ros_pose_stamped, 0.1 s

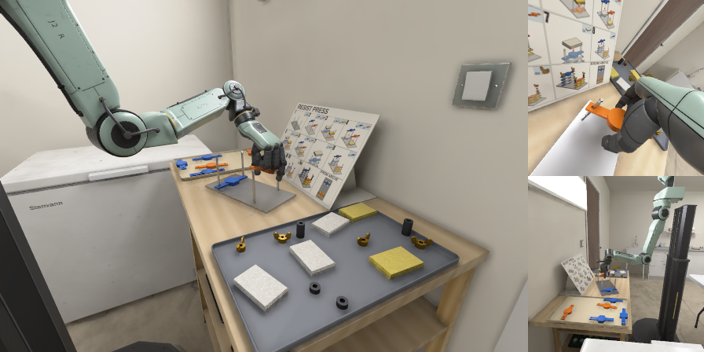R 564 66 90, -1 -3 -100, 42 -91 2, 42, tips 19 14 149, 19 98 150, 7 52 91, -13 48 79. Base. Camera 247 -593 373, 39 84 -37, 90 -42 -2
pose: {position: {x: 0.5638, y: 0.0661, z: 0.0902}, orientation: {x: 0.977, y: 0.212, z: -0.008, w: 0.011}}
gripper: {position: 0.0424}
thumb: {thumb_x: 0.0192, thumb_y: 0.0139, thumb_z: 0.1487}
index: {index_x: 0.0194, index_y: 0.0985, index_z: 0.1497}
middle: {middle_x: 0.0072, middle_y: 0.0521, middle_z: 0.0906}
ring: {ring_x: -0.0134, ring_y: 0.0482, ring_z: 0.0795}
base: {forward: 0.0000, left: 0.0000, turn_left: 0.000}

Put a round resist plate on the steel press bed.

pose: {position: {x: 0.5641, y: 0.0654, z: 0.0923}, orientation: {x: 0.977, y: 0.208, z: -0.042, w: 0.013}}
gripper: {position: 0.0435}
thumb: {thumb_x: 0.0193, thumb_y: 0.0130, thumb_z: 0.1489}
index: {index_x: 0.0193, index_y: 0.0981, index_z: 0.1497}
middle: {middle_x: 0.0070, middle_y: 0.0545, middle_z: 0.0969}
ring: {ring_x: -0.0134, ring_y: 0.0482, ring_z: 0.0796}
base: {forward: 0.0001, left: 0.0000, turn_left: 0.000}
